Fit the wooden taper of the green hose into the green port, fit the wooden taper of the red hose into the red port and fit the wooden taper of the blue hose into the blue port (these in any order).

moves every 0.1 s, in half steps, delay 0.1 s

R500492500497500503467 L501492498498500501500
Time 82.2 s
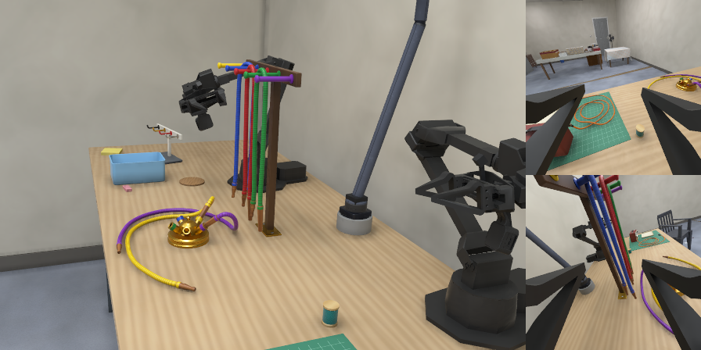C517 R468564619549507413416529455066 L573565441401508486488519597066

R500496492492496506500
R501502482483490514500
R502506465473482521500
R504510451462474528500
R503512440455472533500
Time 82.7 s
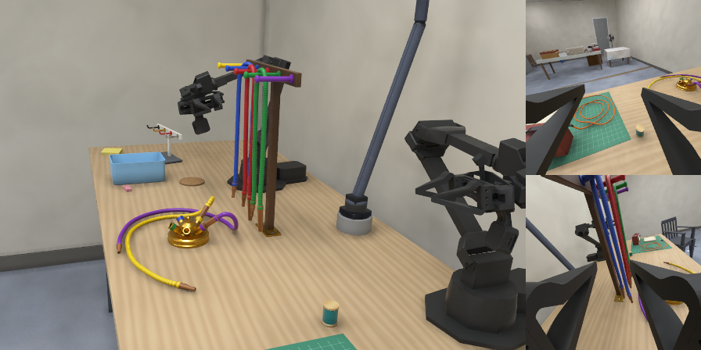C517 R468566616554504416417519448034 L573565441401508486488519597066

R502514436449470537500
R505516435447472539500
R505516433442472539500
R510516432441474539500
R512516433439474538500
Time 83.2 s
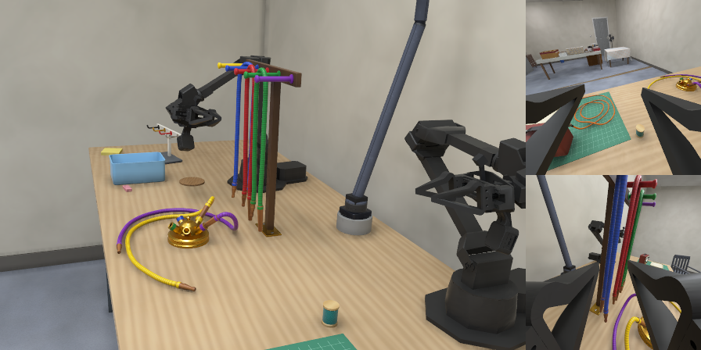C517 R469571604570493429429478433033 L573565441401508486488519597066

R514518431436476539500
R514522431434476539500
R514524431432476540500
R517524434430476540500
R519524435426478539500
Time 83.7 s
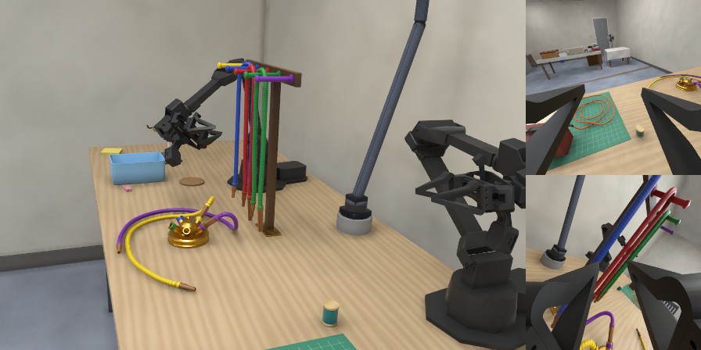C517 R472577592582486444449438441033 L573565441401508486488519597066

R520528433424478540500
R522530433421476541500
R524534434419476543500
R525536437418474545500
R523536436416474544500
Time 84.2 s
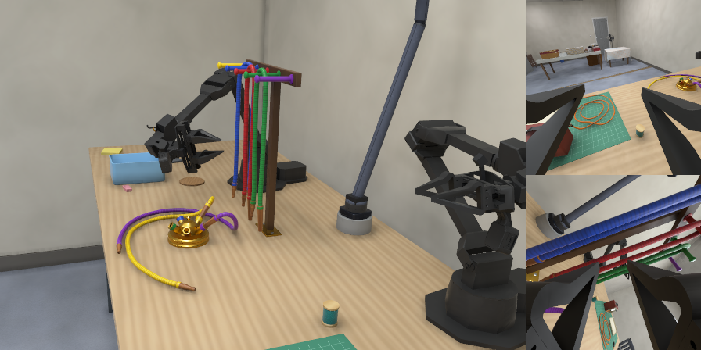C517 R476584579592486465477405477033 L573565441401508486488519597066

R523536436414472545500
R523536436414470545500
R525536437414470545500
R527536437414468543500
R527536437412466543500
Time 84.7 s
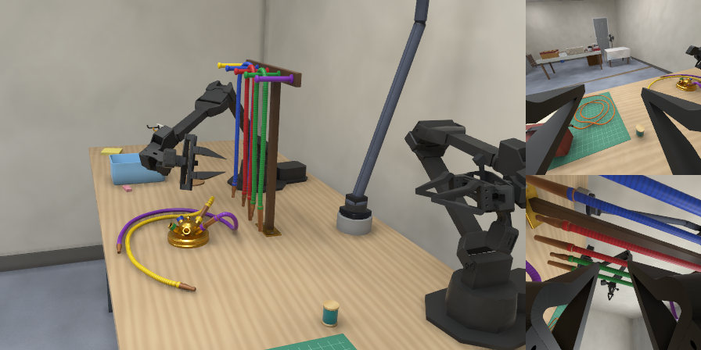C517 R480594567599501486505406533033 L573565441401508486488519597066

R528538435412466543500
R530538434412464543500
R533540432413464541500
R536538434415462540500
R540536435418462538500
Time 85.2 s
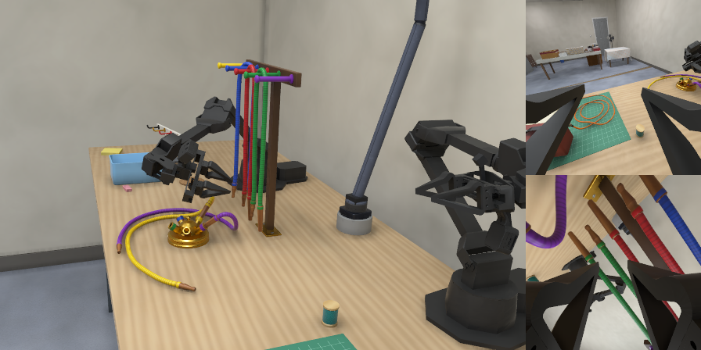C517 R486605553596528502513448585033 L573565441401508486488519597066

R541528439425464534500
R539522447435466529500
R534516456447472524500
R529510465457478519500
R521502473469484512500
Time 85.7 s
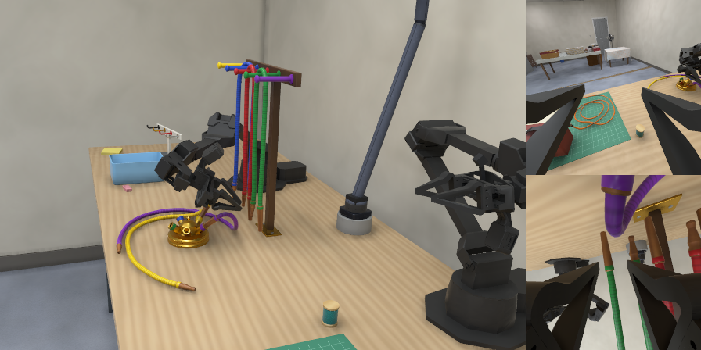C517 R493614543588548507497491600033 L573565441401508486488519597066

R513492483479490506500
R507488490
hold
hold
R513478498491498503500
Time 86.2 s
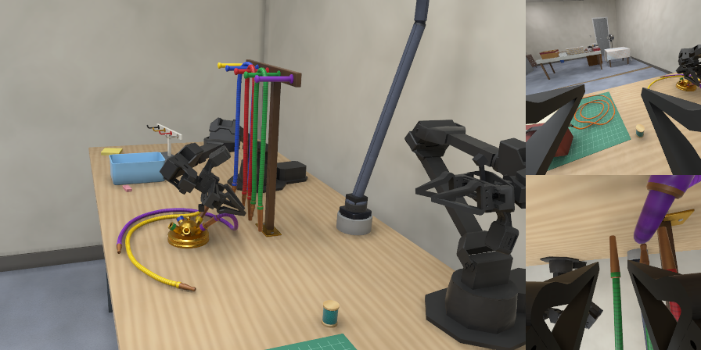C517 R495616541586551507492499600033 L573565441401508486488519597066

R529472502487496502500
R550472507482494503500
R569468508479492502500
R574478505
R567488505485496502500
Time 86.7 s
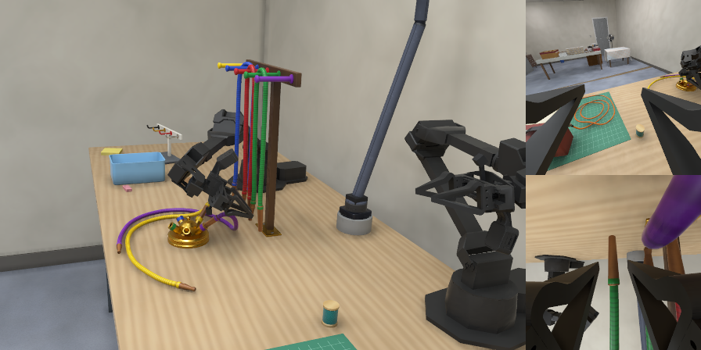C517 R499618542586551507490503599033 L573565441401508486488519597066

R549486502
hold
hold
hold
hold
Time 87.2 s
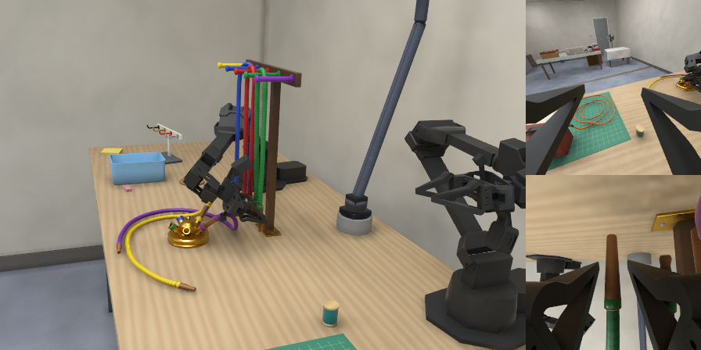C517 R508622543585551507489505599033 L573565441401508486488519597066

hold
hold
hold
hold
hold
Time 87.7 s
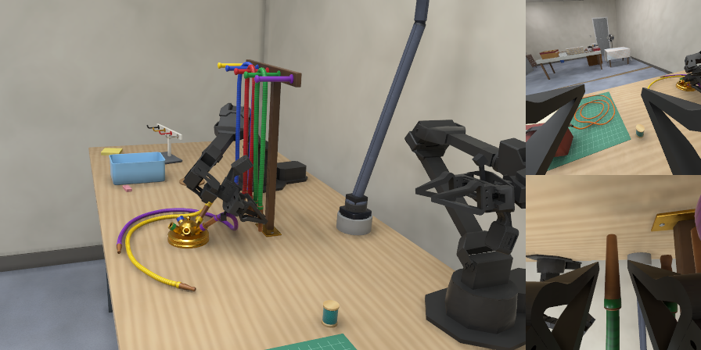C517 R508622543585551507489505599033 L573565441401508486488519597066

R497466495493498502491
R491470495494500500500
R489470495496500501500
R490474493496502499500
hold
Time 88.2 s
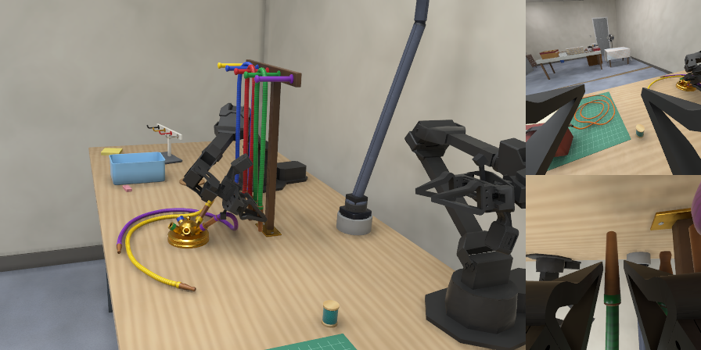C517 R508621543585552508488505599024 L573565441401508486488519597066

R492480493
hold
hold
R495480494496502499476
hold
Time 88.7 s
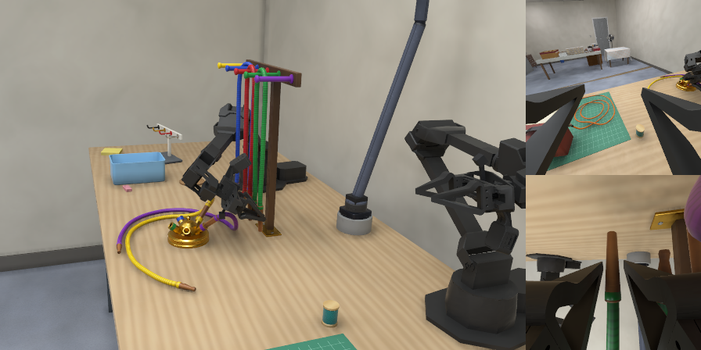C517 R508621543585551507488505599024 L573565441401508486488519597066

hold
hold
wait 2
R492480493
R476476489499510498500
R457470483503518497500
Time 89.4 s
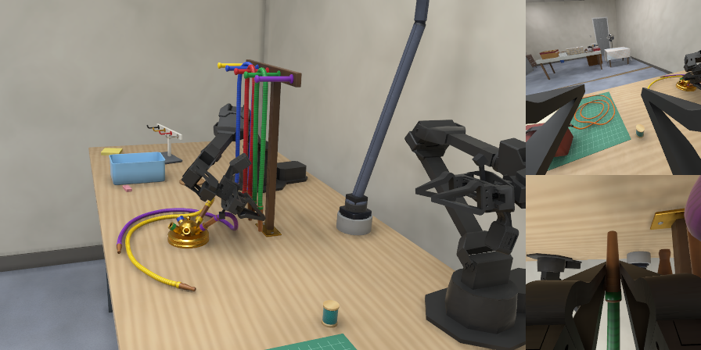C517 R508621543586551507489505599012 L573565441401508486488519597066

R432464476508530494500
R415458469511538493500
R408458466514544494500
R408458466515546492500
R413460468517544492500
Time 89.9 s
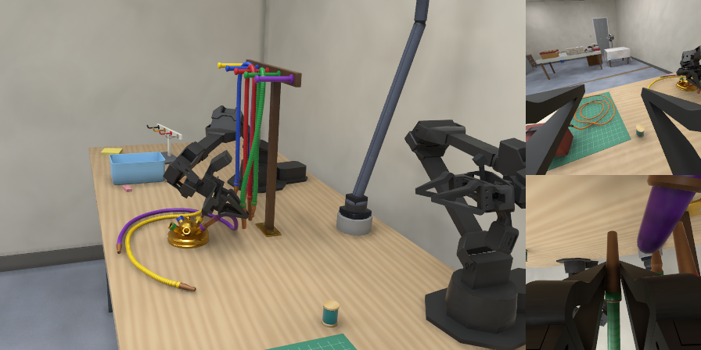C517 R495618539587548494510494599012 L573565441401508486488519597066

R417460471517544491500
R418460476517544491500
R419462478517544491500
R416464481519544491500
R415466485519544491500
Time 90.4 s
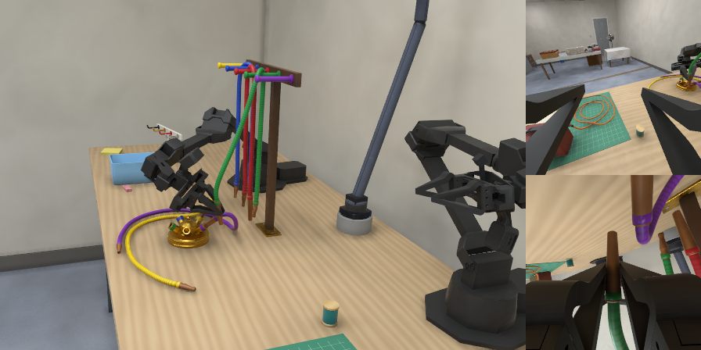C517 R480614534586545476538476589012 L573565441401508486488519597066

R414470489519542491500
R412472493519542491500
R413474497520544489500
R414478502522544490500
R419478505522544490500
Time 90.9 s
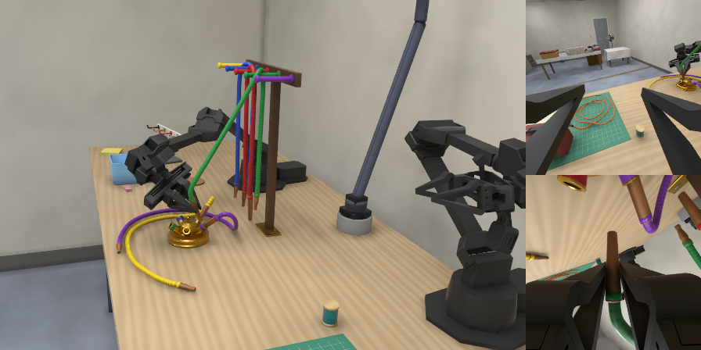C517 R465613533580545461558458570012 L573565441401508486488519597066

R423474506523544492500
R427468508523544494500
R429460508520544496500
R429458508520542496500
R429462508520542496500
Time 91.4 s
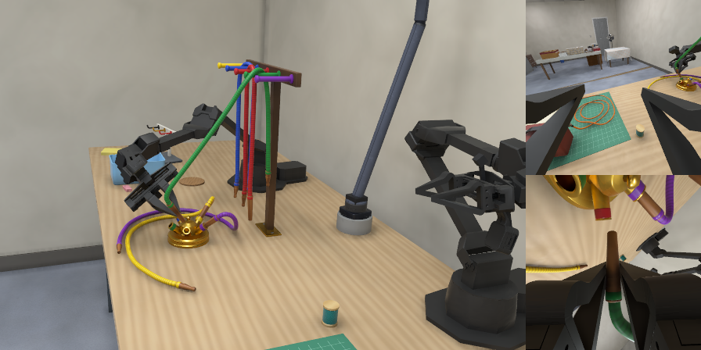C517 R452616534571549449570441540012 L573565441401508486488519597066

R429464506520544496500
R433464507518544495500
R437464508516544494500
R443464510514542496500
R450466512511538497500
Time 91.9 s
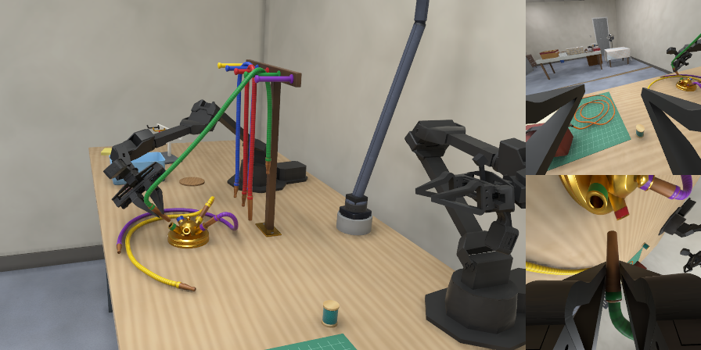C517 R440618535559554440572431508012 L573565441401508486488519597066

R460468515509532498500
R475470513504526499500
R486474513502518501500
R493468508
R494462505
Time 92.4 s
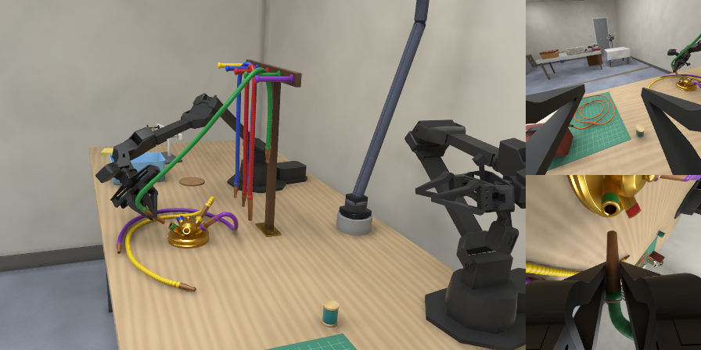C517 R436622538550558436569428489012 L573565441401508486488519597066

hold
hold
hold
hold
hold
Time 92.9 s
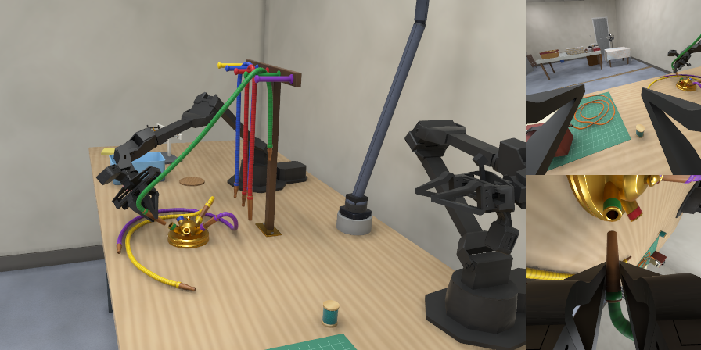C517 R436623538550558436568428487012 L573565441401508486488519597066

hold
hold
hold
hold
hold
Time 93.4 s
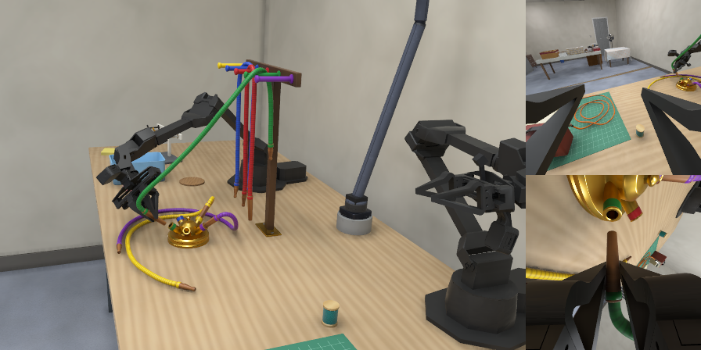C517 R436623538550558436568428487012 L573565441401508486488519597066

R493452504490506505500
R495454511488508505500
R496454513
R494456515488506505500
R497456510
R499456504
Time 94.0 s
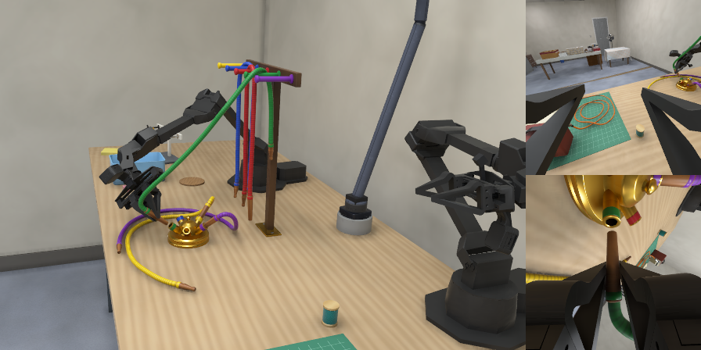C517 R437623540549557434567427487012 L573565441401508486488519597066

R500456500
hold
hold
R495452494
hold
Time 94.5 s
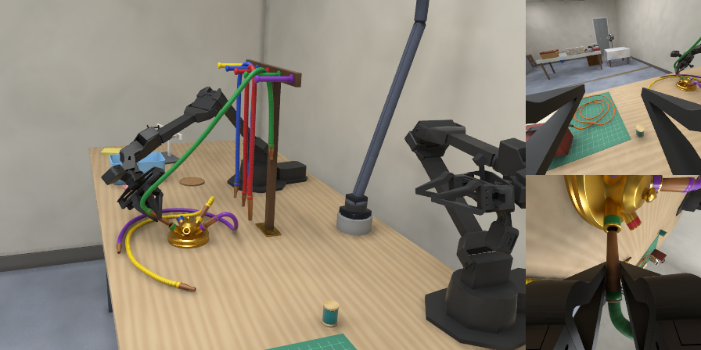C517 R438624541548557433567427486012 L573565441401508486488519597066

R502454494491500508500
R506456493491500510500
R510460495
R512460493
hold
R504456493
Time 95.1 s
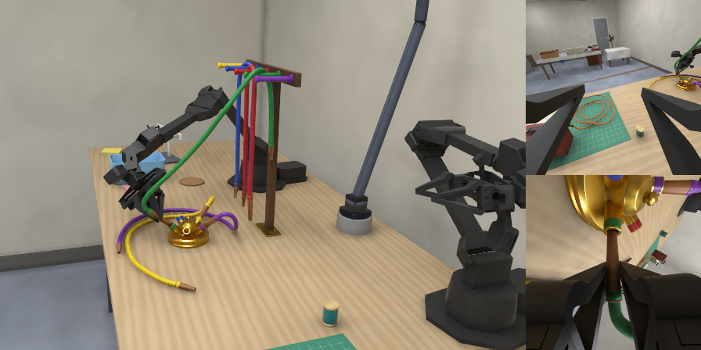C517 R439625542547558433568428486012 L573565441401508486488519597066

hold
hold
R508460494
R516468496491500503500
R533478495493496502500
R550488494498490501500
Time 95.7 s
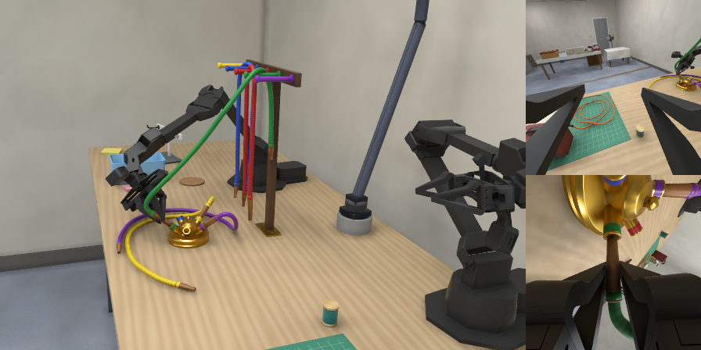C517 R440626542547558433568428486012 L573565441401508486488519597066

R573500492502484501500
R593510490504478499500
R600510488504476499500
R610514487507472498500
R612516487
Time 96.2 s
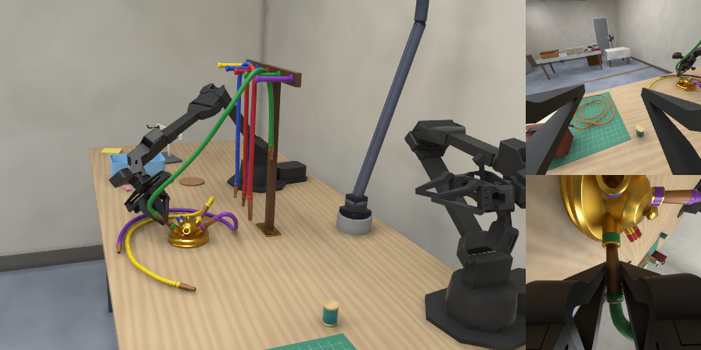C517 R442627543547557432568428486012 L573565441401508486488519597066

R612518487
hold
hold
hold
hold
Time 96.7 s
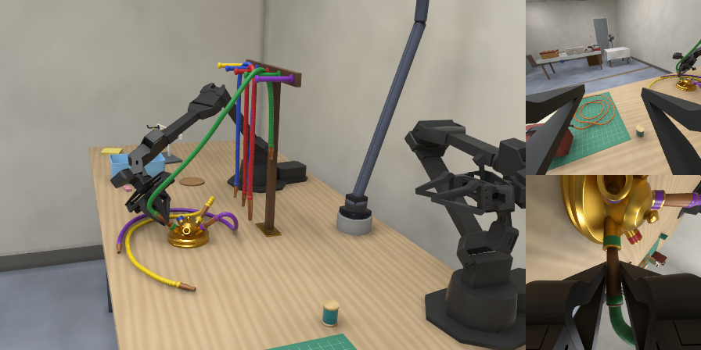C517 R442627543546557433568428486012 L573565441401508486488519597066

R600524486507466492500
R595534489503460488500
R595538489502458486500
R597538489501462488500
R597528489512474495500
R592514485519486506500
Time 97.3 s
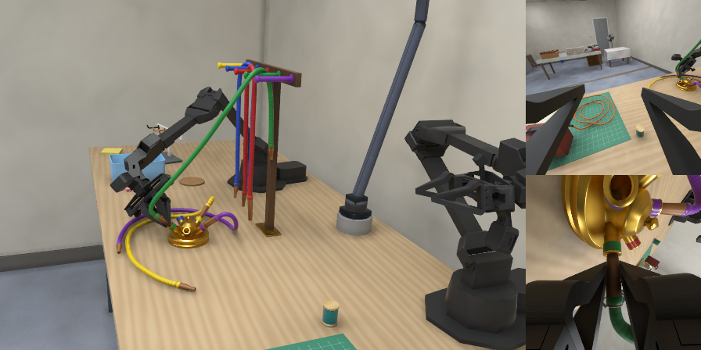C517 R444629543555554436566425493012 L573565441401508486488519597066

R593514488525492507500
R593516488525492507500
R591524487514482502500
R589530487506474495500
R589532487502470494500
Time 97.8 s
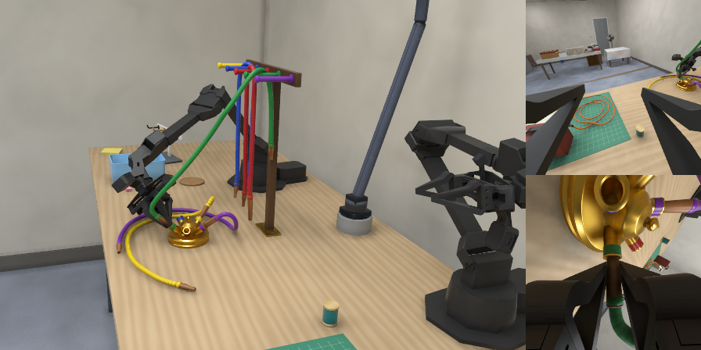C517 R444629544548561437567428482012 L573565441401508486488519597066

hold
hold
hold
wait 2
R565512490502482499500
R542494494498490501500
